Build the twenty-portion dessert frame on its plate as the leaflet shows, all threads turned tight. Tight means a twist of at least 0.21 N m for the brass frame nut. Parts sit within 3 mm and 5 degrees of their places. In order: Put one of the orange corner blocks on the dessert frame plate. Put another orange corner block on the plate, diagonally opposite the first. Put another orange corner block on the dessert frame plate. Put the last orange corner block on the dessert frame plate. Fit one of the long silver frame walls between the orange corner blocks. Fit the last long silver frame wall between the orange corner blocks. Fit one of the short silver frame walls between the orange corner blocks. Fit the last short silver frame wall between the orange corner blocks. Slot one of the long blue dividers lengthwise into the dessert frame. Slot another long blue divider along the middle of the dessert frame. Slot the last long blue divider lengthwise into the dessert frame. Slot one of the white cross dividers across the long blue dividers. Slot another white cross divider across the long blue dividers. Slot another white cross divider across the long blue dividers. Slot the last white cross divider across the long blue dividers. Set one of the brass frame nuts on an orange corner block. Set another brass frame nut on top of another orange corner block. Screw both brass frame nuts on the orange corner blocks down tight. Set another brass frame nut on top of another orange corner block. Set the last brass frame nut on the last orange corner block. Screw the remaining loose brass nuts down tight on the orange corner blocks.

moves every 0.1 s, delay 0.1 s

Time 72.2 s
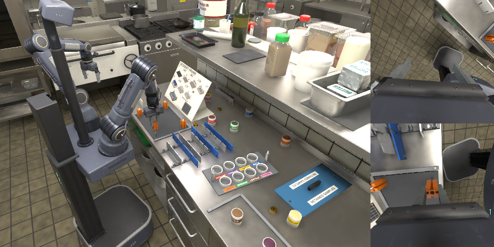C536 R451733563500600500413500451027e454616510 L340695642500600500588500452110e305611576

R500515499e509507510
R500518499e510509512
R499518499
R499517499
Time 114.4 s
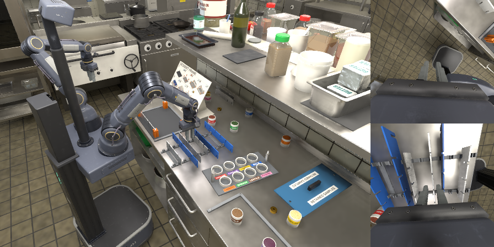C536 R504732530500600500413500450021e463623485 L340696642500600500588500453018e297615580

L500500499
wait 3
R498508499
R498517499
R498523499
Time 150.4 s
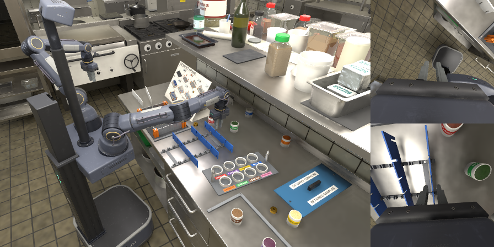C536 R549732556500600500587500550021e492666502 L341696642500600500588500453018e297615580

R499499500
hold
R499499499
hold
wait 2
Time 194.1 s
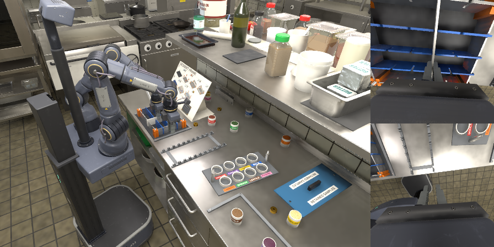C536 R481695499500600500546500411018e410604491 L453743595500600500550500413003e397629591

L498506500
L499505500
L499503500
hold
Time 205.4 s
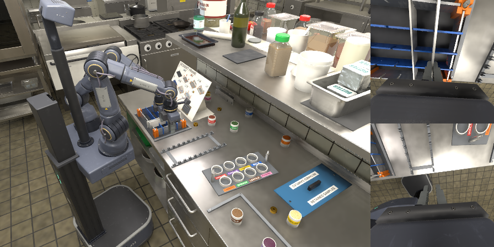C536 R481695499500600500546500411018e410604491 L460739583500600500549500413003e400629583

L499508500
L499510500
L499510500
L499508500
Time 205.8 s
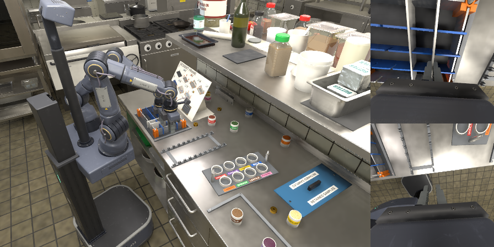C536 R481695499500600500546500411018e410604491 L460744583500600500550500413003e402632583

L499506500
L498505500
L498504500
hold
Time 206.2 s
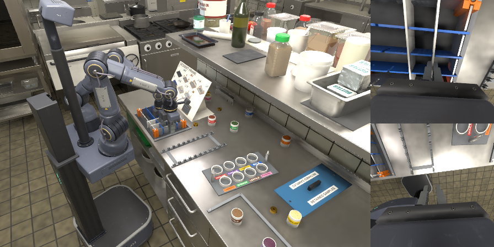C536 R481695499500600500546500411018e410604491 L460745583501600501550500413003e402632583

hold
L499499500500500500500
hold
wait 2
L498499500500500500515
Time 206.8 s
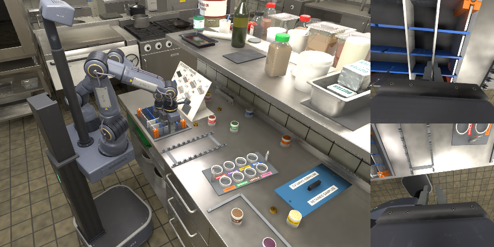C536 R481695499500600500546500411018e410604491 L460745583501600501550500413003e402632583

hold
hold
hold
hold
hold
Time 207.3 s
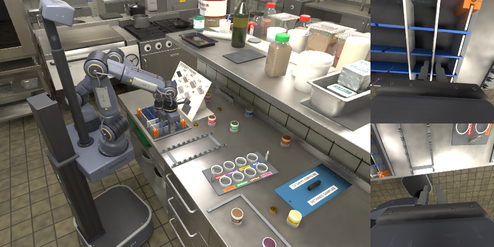C536 R481695499500600500546500411018e410604491 L460745583501600501550500413018e402632583

L499497500
L499490500499500501500
L498479500
L496468500500499500500
L489464501500496500500
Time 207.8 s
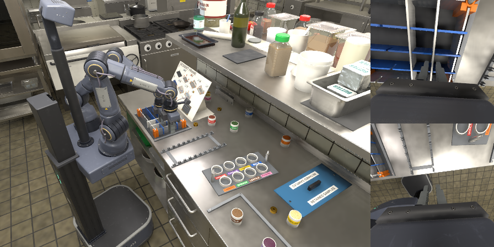C536 R481695499500600500546500411018e410604491 L460739583500600500550500413018e398628583

L474469503500491500500
L461478505500487500500
L453486506500484500500
L449490506500482500500
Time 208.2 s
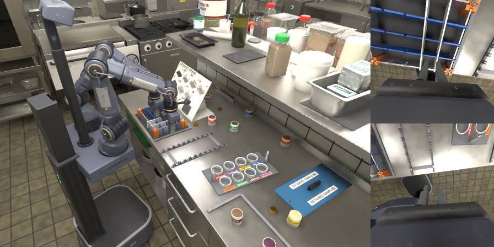C536 R481695499500600500546500411018e410604491 L447727585500600500562500422018e384617583

L449492506500482500500
L449492506500482501500
L452493505500484501500
L457494505500486500500
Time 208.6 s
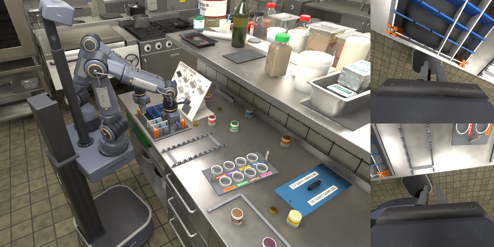C536 R481695499500600500546500411018e410604491 L426724587500600500581500441018e368609583

L466495504500488500500
L473496503500491501500
L481497502500494501500
L488498501500496500500
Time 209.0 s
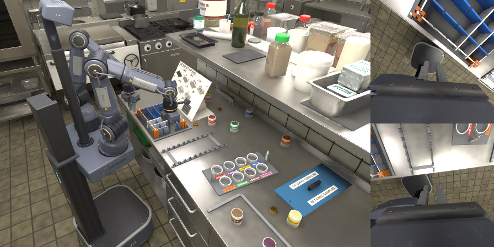C536 R481695499500600500546500411018e410604491 L412722589500600500589500455018e358606584

L494499501
hold
hold
hold
hold
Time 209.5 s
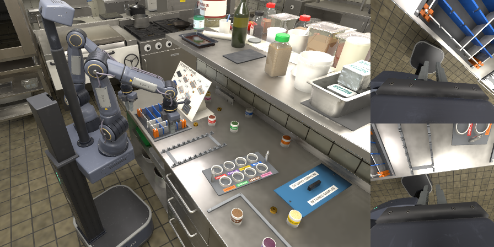C536 R481695499500600500546500411018e410604491 L410722590500600500591500458018e357606584

hold
L495502502499499502500
L488506506498497505500e507501500
L480512511496494508500e512503500
L473516514494492510500e517505502
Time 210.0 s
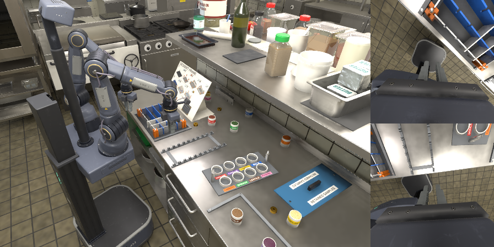C536 R481695499500600500546500411018e410604491 L406725592493600497592505462018e360607584

L464519516492489513500e522507505
L458519515490487515500e526509507
L453520513488484515500e531513509
L451518511486481513500e533516511
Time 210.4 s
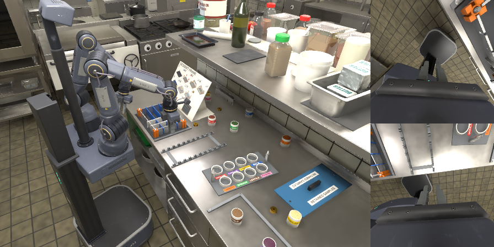C536 R481695499500600500546500411018e410604491 L388733599475594478596520479018e371611587

L451515508485478511500e534520515
L454512506486476509500e536524518
L460510506488476505500e535527521
L464509509492475501500e533532524
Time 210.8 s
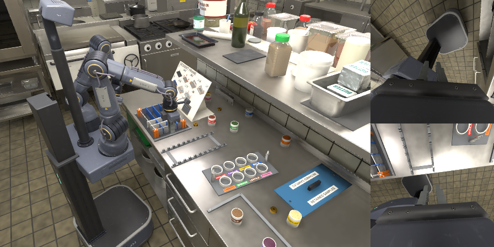C536 R481695499500600500546500411018e410604491 L369739602476583450595531507018e386621595

L466509513497474498500e531536526
L469508518502476496500e527539527
L469507524507478495500e523542529
L469506529513482496500e518542527
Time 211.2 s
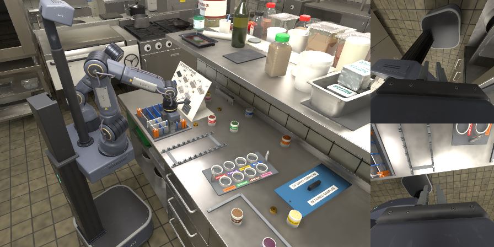C536 R481695499500600500546500411018e410604491 L355743610501585447587526542018e398638607

L466504533517486497500e515543527
L465501534519491499500e510542525
L464498534520495501500e507541523
L466495530519499503500e504537519
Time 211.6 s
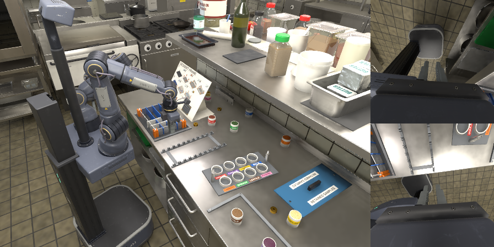C536 R481695499500600500546500411018e410604491 L342744623510595469580511559018e402652616

L468492527518501505500e503533515
L472491523515503505500e499529514
L477492519512503505500e499523511
L484493513509503504500e499517507
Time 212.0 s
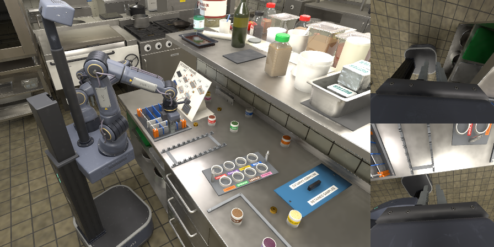C536 R481695499500600500546500411018e410604491 L328740636502600495581501558018e402668625

L490495507506502503500e500510503
Le499504501
hold
hold
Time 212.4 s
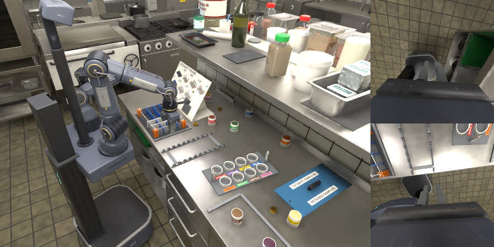C536 R481695499500600500546500411018e410604491 L326739638500600500582500557018e402671626

hold
hold
hold
L500500499
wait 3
B499503497
B497509491
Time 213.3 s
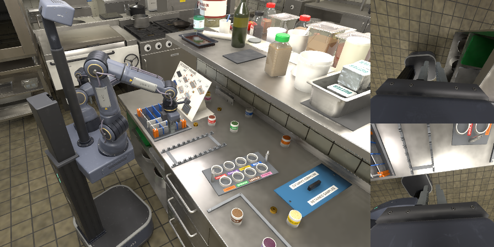C536 R481695499500600500546500411018e410604491 L326739638500600500582500557018e402671626

B494517484
B492526476
B490534469
B488541462
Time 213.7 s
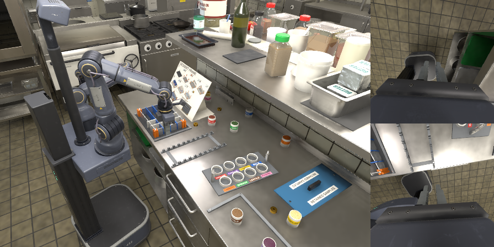C536 R471695497500600500541500409018e397603493 L325739644500600500585500552018e399671628

B486548455
B485552450
B483559445
B483561443
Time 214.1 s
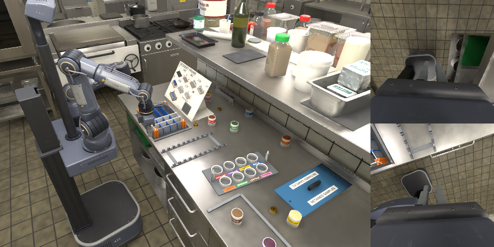C536 R447695494500600500527500404018e372604501 L322739660500600500592500540018e394671634

B482566438
B482567438
B482568437
B482565439
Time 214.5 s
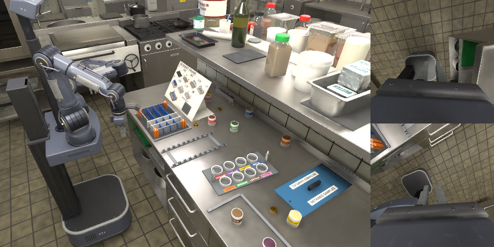C536 R414695495500600500509500400018e342604516 L323739681500600500598500522018e389671642

B482565439
B483561443
B483560444
B485552451
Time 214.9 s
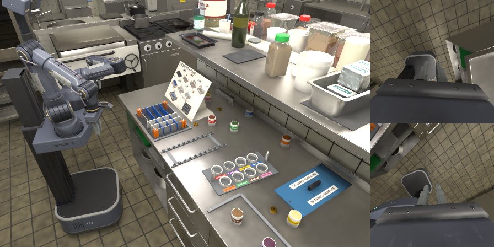C536 R383695502501600500491500400018e317604535 L327739702500600500600500504018e385671651

B486547455
B488541462
B490535468
B492526476
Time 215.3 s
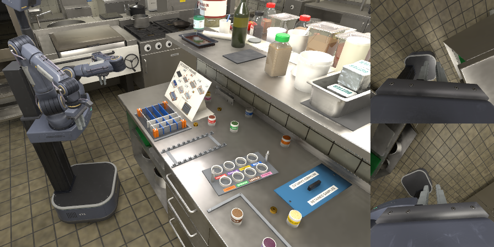C536 R362695510501600500478500402018e302604551 L333739716500600500600500491018e384671658

B494518482
B497509491
B498504495
B494506490
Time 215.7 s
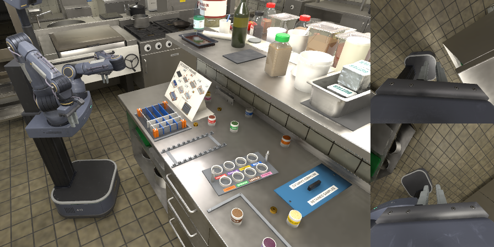C536 R355695514501600500474500403018e298604555 L335739720500600500599500486018e383671659

B488513479
B482521467
B476527457
B471533447
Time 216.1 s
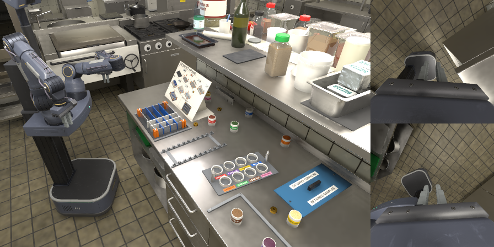C536 R341696515500600500466500406018e284603563 L337739722500600500598500479018e380671658

B467538440
B463544431
B462546428
B460549424
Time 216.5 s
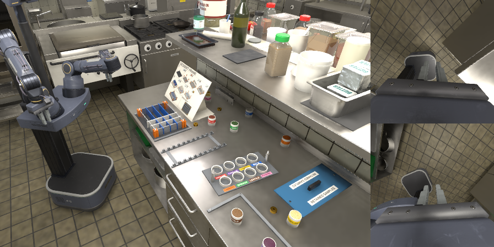C536 R307695524501600500449500414018e259603583 L342739729500600500592500460018e372671657

B458550422
B459549424
B460548425
B462546427
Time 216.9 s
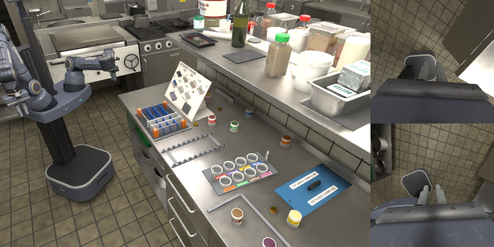C536 R268695544501600500430500428018e236604612 L351739734500600500580500440018e363671658

B464543433
B469537443
B472532449
B478525459
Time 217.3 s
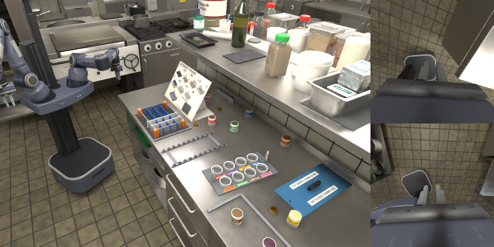C536 R241695567501600500418500443018e223604638 L359739738500600500567500426018e356671660

B484518470
B489512480
B495505492
B496504494
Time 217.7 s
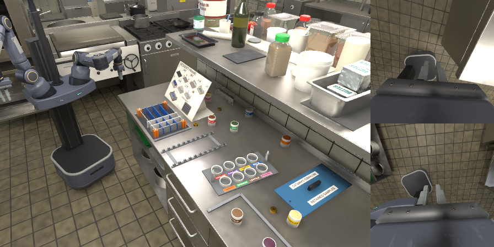C536 R231695578500600499413500450018e219604648 L362739739500600500561500420018e353671661

B493507486
B488512475
B483517464
B479522455
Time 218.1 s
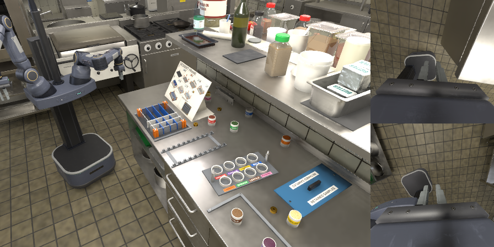C536 R224695584500600500411500455018e216603657 L364739737500600500556500417018e351671661

B474527445
B471530440
B468534432
B466537426
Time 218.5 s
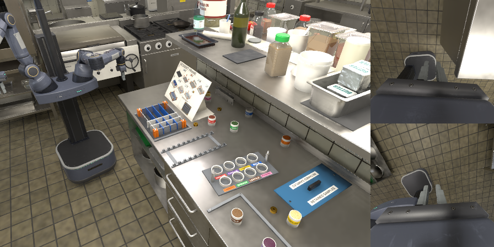C536 R206695607500600500404500471018e210604683 L370739734500600500541500409018e343671662

B465539422
B464540421
B463540420
B465539423
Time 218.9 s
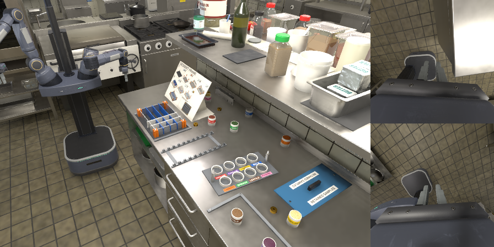C536 R188695644500600500400500494018e209604716 L377739728500600500518500402018e334671664

B466537426
B468535430
B470533435
B473529443
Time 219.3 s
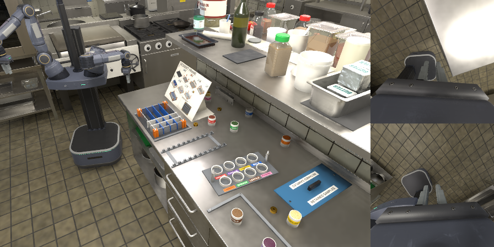C536 R179695681500600499401500516018e216604746 L383739722500600500496500400018e326671668

B477524451
B481519460
B485515469
B490510479
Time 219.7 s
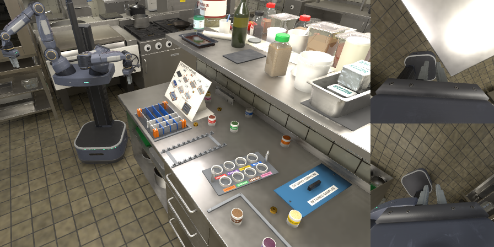C536 R178695705500600499405500530018e223604762 L385739717500600500482500402018e322671671

B495504490
B497502494
B493505488
B486510476
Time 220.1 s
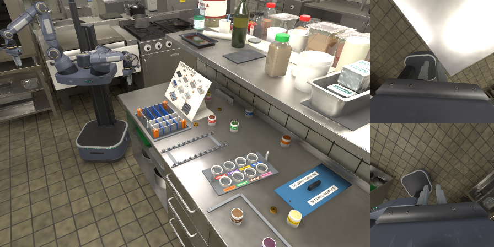C536 R178696711500600500406500534018e225604766 L385739715500600500479500402018e321671672

B479515465
B473519457
B467524447
B464527438
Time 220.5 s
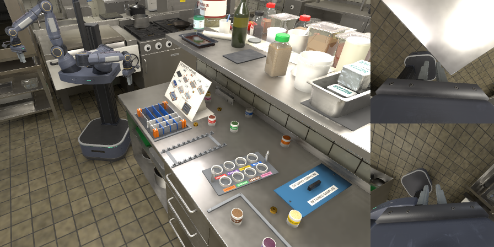C536 R179695733500600500410500544018e234603785 L386739713500600500468500405018e317671679

B461530432
B458533427
B456534424
B454536420
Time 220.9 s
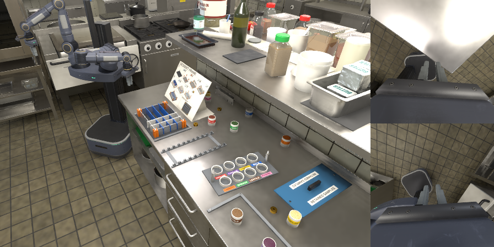C536 R188695771500600500422500562018e253604811 L386739709500600500449500414018e311671690

B454535421
B455534424
B457533427
B460531431
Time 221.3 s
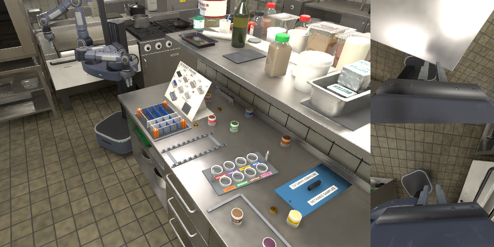C536 R208695812500600499439500579018e280604836 L386739704500600500430500429018e308671704

B464528438
B467525444
B472520452
B478515463
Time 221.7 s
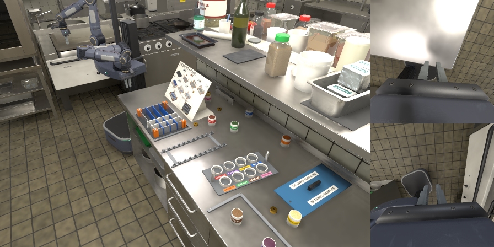C536 R231695839500600500454500589018e303604848 L385739700500600500418500443018e308671714

B483512472
B490507483
hold
hold
